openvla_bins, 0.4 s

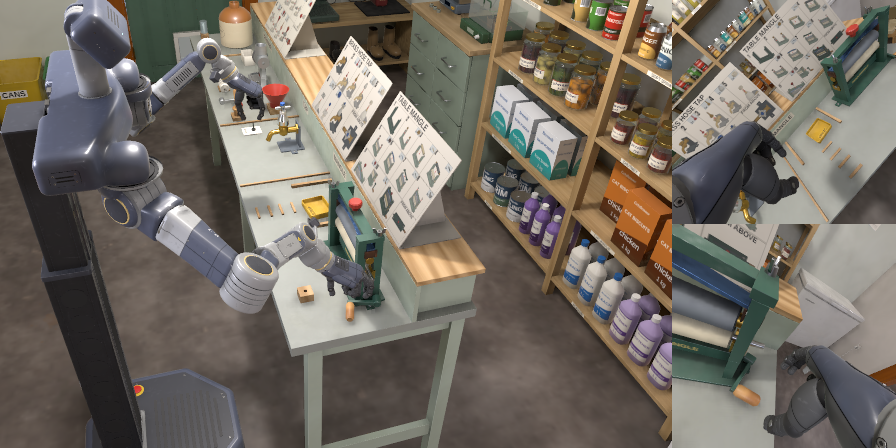R 33 178 1618, 4 73 68, 100 -1 -5, 71, tips 15 5 124, 24 91 125, 6 91 125, -10 40 66, -21 39 60. L -267 -339 1946, -2 80 60, -100 0 -4, 19, tips 16 -24 125, 14 -72 125, 6 -43 74, -10 -41 66, -21 -39 60. Base. Camera 1243, 2 -79 -61

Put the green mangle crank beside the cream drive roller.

133 144 169 121 126 129 125 128 134 128 128 121 128 128 122 128 128 128 128 128 128 128 128 128 129 128 128 128 50 128 128 128 128 128 128 128 128 128 128 128 128 128 128 128 128 128 128
